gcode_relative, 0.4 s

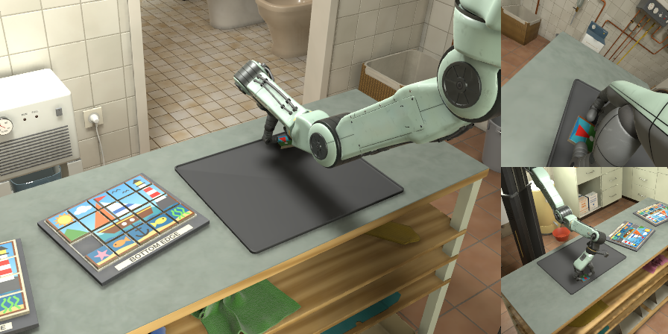R 603 -411 8, 4 -3 -100, -61 -80 0, 25, tips 22 26 129, 22 87 131, 8 53 89, -14 48 79. Base. Camera -22 860 891, 41 -71 -57, -85 -52 4

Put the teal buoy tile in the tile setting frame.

G91 G1 X0.2 Y-0.2 Z10.3 A0.0 B0.0 C0.0 S10.1
M100 (thumb) -0.1 5.9 -2.6
M100 (index) 0.7 -5.9 -2.6
M100 (middle) 0.0 -1.1 -3.3
M100 (ring) 0.0 0.0 -4.1
